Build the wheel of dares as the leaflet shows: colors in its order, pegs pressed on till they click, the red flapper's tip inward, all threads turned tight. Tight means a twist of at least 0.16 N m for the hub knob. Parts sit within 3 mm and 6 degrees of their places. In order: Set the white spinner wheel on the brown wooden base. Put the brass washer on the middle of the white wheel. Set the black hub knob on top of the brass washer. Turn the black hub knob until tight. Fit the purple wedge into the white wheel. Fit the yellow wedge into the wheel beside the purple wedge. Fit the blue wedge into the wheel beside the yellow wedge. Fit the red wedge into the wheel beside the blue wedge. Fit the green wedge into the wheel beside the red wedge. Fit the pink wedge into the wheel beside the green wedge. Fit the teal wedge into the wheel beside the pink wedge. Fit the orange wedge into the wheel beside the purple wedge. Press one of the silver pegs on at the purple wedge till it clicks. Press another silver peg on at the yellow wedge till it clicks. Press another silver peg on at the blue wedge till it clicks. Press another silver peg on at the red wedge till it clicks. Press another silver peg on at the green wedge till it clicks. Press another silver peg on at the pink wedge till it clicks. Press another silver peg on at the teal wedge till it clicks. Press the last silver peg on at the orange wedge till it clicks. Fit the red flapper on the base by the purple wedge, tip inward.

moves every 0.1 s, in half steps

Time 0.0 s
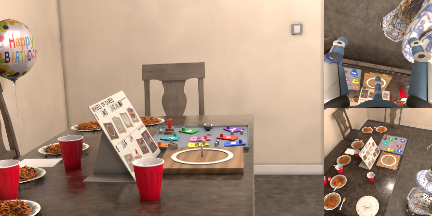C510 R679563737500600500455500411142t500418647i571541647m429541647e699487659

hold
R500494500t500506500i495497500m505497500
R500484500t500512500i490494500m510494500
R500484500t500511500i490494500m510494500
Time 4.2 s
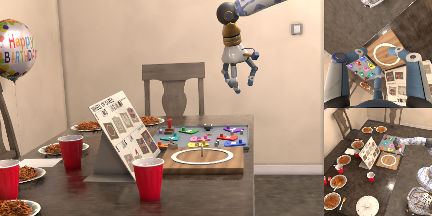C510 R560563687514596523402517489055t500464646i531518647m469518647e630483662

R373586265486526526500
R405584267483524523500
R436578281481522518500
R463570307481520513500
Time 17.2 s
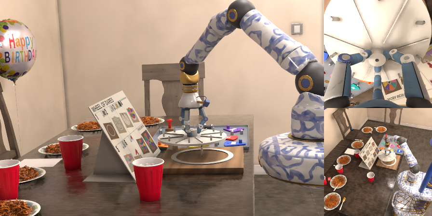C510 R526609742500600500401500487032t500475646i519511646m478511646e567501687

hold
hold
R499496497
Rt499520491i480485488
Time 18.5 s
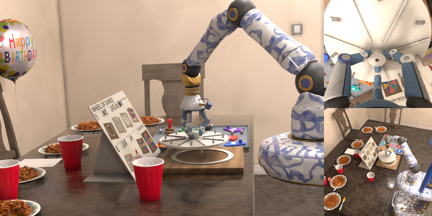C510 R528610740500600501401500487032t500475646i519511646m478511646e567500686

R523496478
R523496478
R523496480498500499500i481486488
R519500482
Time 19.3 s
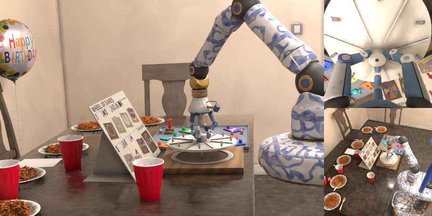C510 R535612734500600500401500487032t500475646i519511646m478511646e571496683

R500504500
R500504500
R500504500
hold
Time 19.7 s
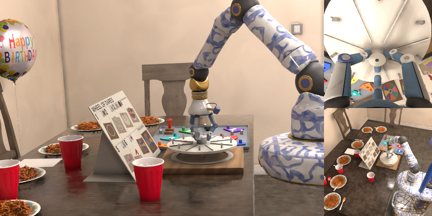C510 R534614734500600500401500487032t500475646i519511646m478511646e570497684

hold
hold
R500504500
R500512500
R501518498
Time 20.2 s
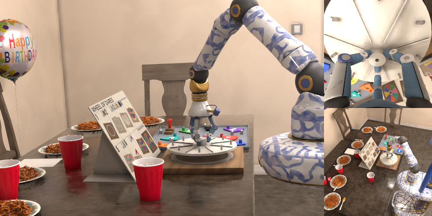C510 R534616734500600500401500487032t500475646i519511646m478511646e569497684

R501520498
R500522500t499520490i482485489m523484486
R500520500
R501516498
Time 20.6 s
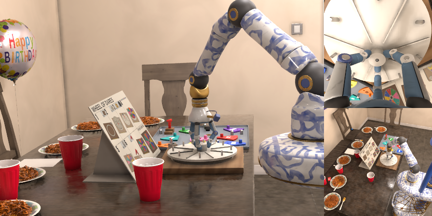C510 R534621734500600500401500487032t500475646i520510646m479511646e568500686

R501512498t499522490m523483486
R500510500t499522489i480485488m524483485
R500508500
hold
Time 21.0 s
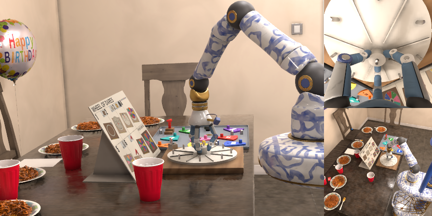C510 R534624734500600500401500486032t500475646i520510646m479511646e567502687

R501498498
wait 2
R500500500t500511496i489492495m513491494
Rt500501500i499500500m501500500
Rt500499500i501500500m499500500
Rt500499500i501501500m499501500
Rt500498500i502501500m499501500
Rt500498500i502501500m498501500
Rt500494500i507504500m494503500
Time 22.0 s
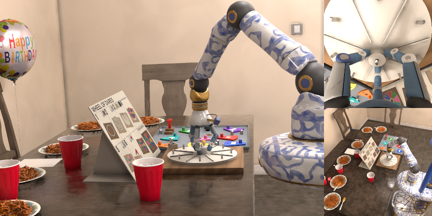C510 R534624734500600500401500486039t500471646i523512646m475513647e567502687

Rt500495500m495503500
Rt500498500i505503500
Ri502502500
hold
hold
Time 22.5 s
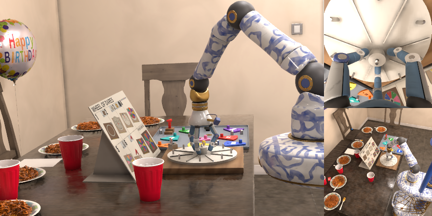C510 R534624734500600500401500486049t500467646i528516646m471516647e567502687

R500496500
R501490498
R501484498e501490489
R500478500e501488487
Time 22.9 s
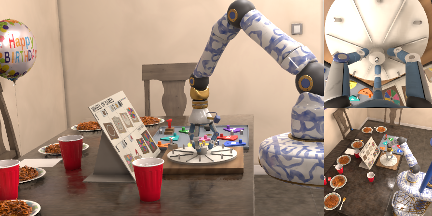C510 R534622733500600500401500486049t500467646i528516646m471516647e567501686

R495464497
R484450491
R462448478
R440452468
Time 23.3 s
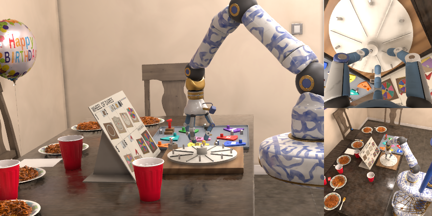C510 R529612731500600501401500486049t500467646i528516646m471516647e568497682

R435462464
R446470469
R469482481
R487494494
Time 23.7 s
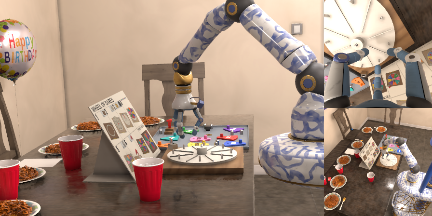C510 R519606725500600501401500487049t500467646i528516646m471516647e564496677

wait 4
R502500501
hold
hold
hold
Rt500497501i502501501m498502500
Rt500485504i513507504m488507503
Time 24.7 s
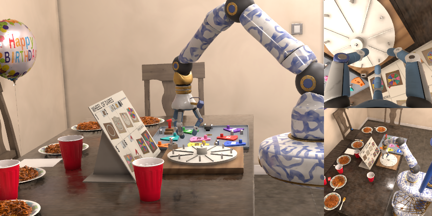C510 R519607725500600500401500487050t500467647i529517647m471516647e564496677

Rt500470504i528516503m473516503
Rt500463501i536521500m465520500
Rt500469497i530518496m470518496
Rt500480496
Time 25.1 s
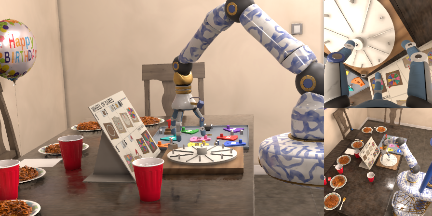C510 R519607725500600500401500487129t500428650i564537649m437536649e564496677

Rt500489497
hold
hold
Rt500501500
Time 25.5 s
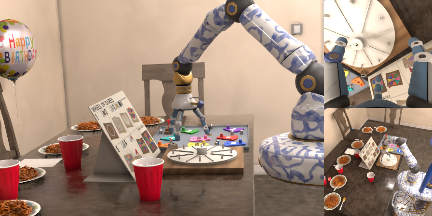C510 R519607725500600500401500487142t500417647i570541647m429541646e564496677

Rt500501500
B499497500
B498492500
R501500503 B498488500
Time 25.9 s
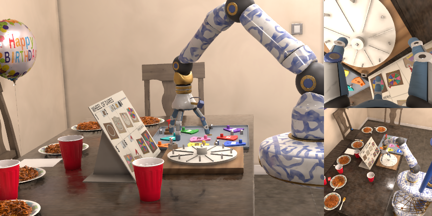C510 R520607727500600500401500486142t500418647i571541646m429541646e565496678

B497484500
B495480500
B494476500
B494473500
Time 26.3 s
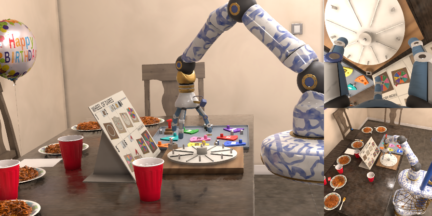C510 R522607733500600500401500487142t500418647i571541646m429541646e568496686

B493469500
B492465500
B492462500
B491460500
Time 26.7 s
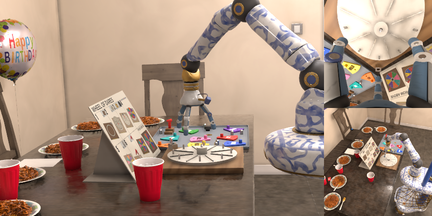C510 R528607747500600500401500487142t500418647i571541646m429541646e574496700

B490457500
B489454500
B489452500
B489451500
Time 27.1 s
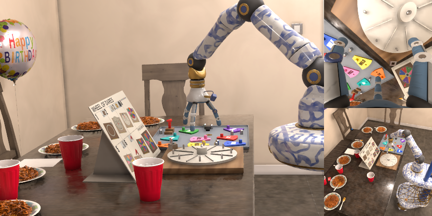C510 R536607767500600500401500487142t500418647i571541646m429541646e581496718

B489450500
B488448500
B488447500
B488446500
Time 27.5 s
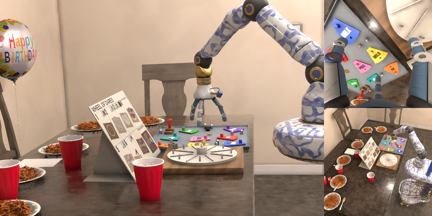C510 R544607788500600500401500487142t500418647i571541646m429541646e589496739

B488446500
B488446500
B488447500
B488448500
